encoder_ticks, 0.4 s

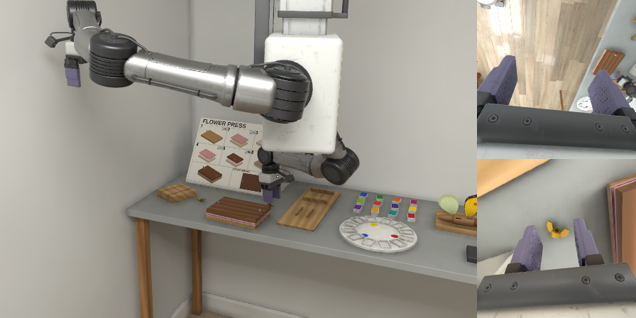R joints -33 6 44 110 25 -94 -9, 92 -497 46, -8 4 -100, 50 87 0, 43. L joints 99 7 -79 67 -86 101 45, 595 -18 560, 4 -6 -100, -27 -96 5, 94. Torso joints 682. Base. Camera -1 1304 774, 12 -95 -30, -99 -13 1
1678,2111,2551,3297,2330,982,1949,43,3179,2133,1151,2810,1068,3195,2560,94,682,0,0,2048

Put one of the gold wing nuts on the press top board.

1721,2041,2633,3304,2330,1002,2088,43,3179,2132,1151,2809,1068,3195,2560,94,682,0,0,2048
